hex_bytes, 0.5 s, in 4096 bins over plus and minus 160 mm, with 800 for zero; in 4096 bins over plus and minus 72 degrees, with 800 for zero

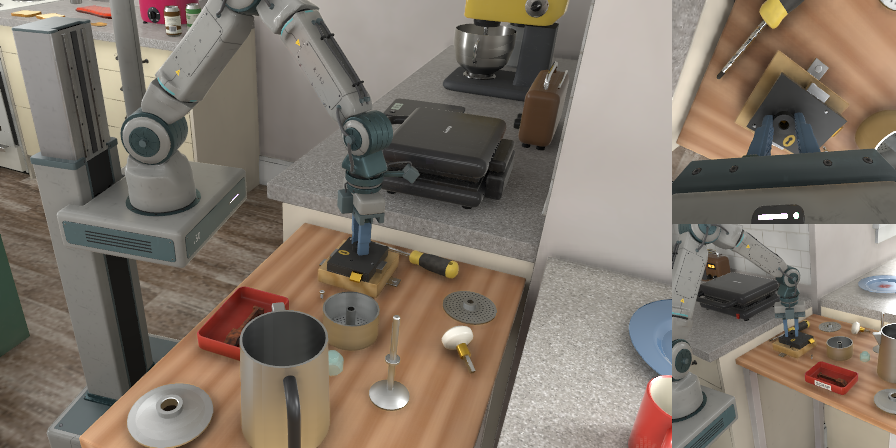R 62 589 971, -1 100 0, 26 1 -96, 27. Base. Camera 1493, 1 49 87, 100 -3 0

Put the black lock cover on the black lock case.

7FF80781D800800800A3A800800800
